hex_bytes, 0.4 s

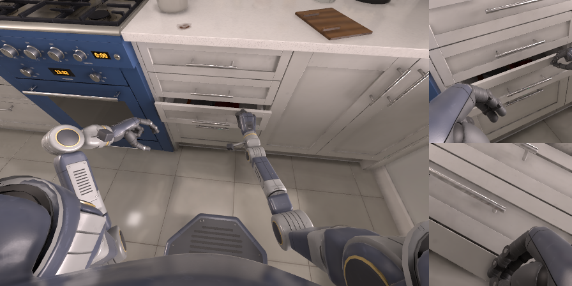R 120 618 556, -18 54 82, 1 -84 55, 0, tips 16 42 123, 24 51 125, 5 48 123, -10 41 61, -22 41 55. L -230 487 328, 49 87 2, -20 14 -97, 55, tips 14 -12 124, 23 -82 126, 6 -82 126, -10 -40 66, -22 -39 59. Base. Head 6 57. Camera 703, 0 84 54, 100 0 0

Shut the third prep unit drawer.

7EE822825800800800FFF8008008008008008008008008008008008008008008008008008008008008006C5800800800800800800800800800800800800800800800800800800800800
